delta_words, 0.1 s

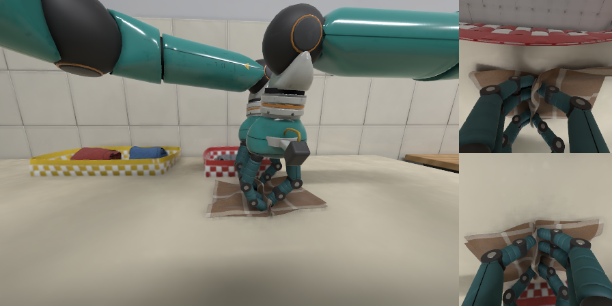R 66 139 251, -5 99 16, -100 -4 -7, 1, tips 0 -8 141, 12 10 143, -12 10 144. L 63 140 332, -3 99 -16, 100 4 7, 2, tips 0 9 142, 12 -10 143, -12 -10 144. Base. Head -3 12. Camera 934, 0 21 98, 100 0 0

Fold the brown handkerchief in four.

R right 3 down 3 tipaway 0 close 1t500504499i500496500m500496499 L right 3 down 3 tipaway 0 close 2t500497500i500502501m500503500 B500500500
